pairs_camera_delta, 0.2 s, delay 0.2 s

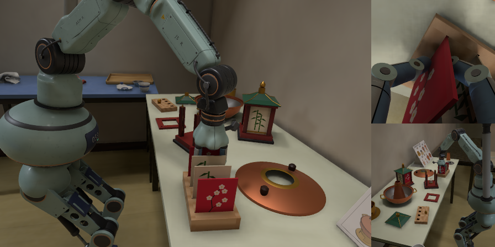R 59 129 637, -6 90 43, 11 43 -90, 1, tips 0 -11 146, 6 4 146, -6 4 146. Base. Camera 411, 5 -93 -37

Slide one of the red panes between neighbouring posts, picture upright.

position x=+2 y=-35 z=-11 rotation rx=+0.0 ry=+0.5 rz=+0.2 grip=-1 thumb thumb_x=+0 thumb_y=+6 thumb_z=-3 index index_x=-7 index_y=-4 index_z=-4 middle middle_x=+8 middle_y=-5 middle_z=-5 | base forward=+0 left=+0 turn_left=+0.0
